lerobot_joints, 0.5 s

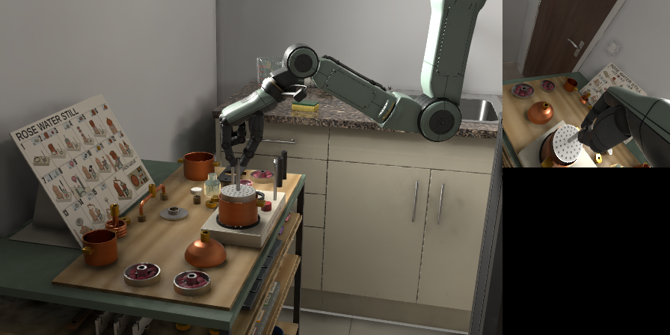R joints -18 -3 122 1 -78 -1, 522 169 1057, 7 3 -100, 94 33 7, 0, tips 20 46 148, 22 68 150, 8 54 76, -14 52 68. Torso joints 838. Base. Camera 173 1445 1504, 23 -91 -33, -97 -24 1
{"j1.pos": -17.9, "j2.pos": -3.0, "j3.pos": 122.1, "j4.pos": 1.4, "j5.pos": -77.8, "j6.pos": -1.3, "grip.pos": 0, "thumb_x.pos": 19.6, "thumb_y.pos": 45.5, "thumb_z.pos": 148.1, "index_x.pos": 21.7, "index_y.pos": 68.3, "index_z.pos": 149.8, "middle_x.pos": 8.1, "middle_y.pos": 54.1, "middle_z.pos": 75.6, "ring_x.pos": -13.7, "ring_y.pos": 51.5, "ring_z.pos": 67.8, "t1.pos": 837.6, "forward.pos": 0.0, "left.pos": 0.0, "turn_left.pos": 0.0}

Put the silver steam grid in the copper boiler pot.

{"j1.pos": -17.8, "j2.pos": -4.6, "j3.pos": 118.8, "j4.pos": 1.5, "j5.pos": -72.9, "j6.pos": -1.5, "grip.pos": 0, "thumb_x.pos": 23.8, "thumb_y.pos": 63.7, "thumb_z.pos": 141.3, "index_x.pos": 24.6, "index_y.pos": 50.8, "index_z.pos": 143.1, "middle_x.pos": 8.1, "middle_y.pos": 54.0, "middle_z.pos": 75.4, "ring_x.pos": -13.6, "ring_y.pos": 50.7, "ring_z.pos": 68.3, "t1.pos": 837.6, "forward.pos": 0.0, "left.pos": 0.0, "turn_left.pos": 0.0}
